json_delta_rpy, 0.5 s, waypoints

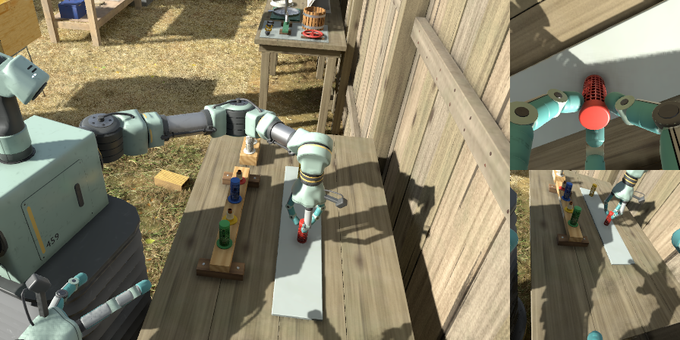R 362 -163 280, 15 92 -35, 97 -20 -12, 142, tips 0 -82 147, 71 41 147, -71 41 147. L 538 376 73, 0 0 -100, 36 -93 0, 23, tips 0 19 147, 17 -10 146, -17 -10 147. Base. Camera 711 -477 877, -29 75 -59, 92 38 4

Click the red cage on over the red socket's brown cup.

{"right": {"position": {"x": 0.2, "y": 0.1, "z": -0.1}, "rotation": {"roll": 0.1, "pitch": 0.0, "yaw": 0.0}}, "left": {"position": {"x": -11.0, "y": 5.4, "z": 44.2}, "grip": 0.04, "thumb": {"thumb_x": 0.0, "thumb_y": -26.0, "thumb_z": -16.0}, "index": {"index_x": -30.9, "index_y": 18.7, "index_z": -23.6}, "middle": {"middle_x": 32.0, "middle_y": 18.0, "middle_z": -25.0}}, "base": {"forward": 0.1, "left": 0.0, "turn_left": 0.0}}
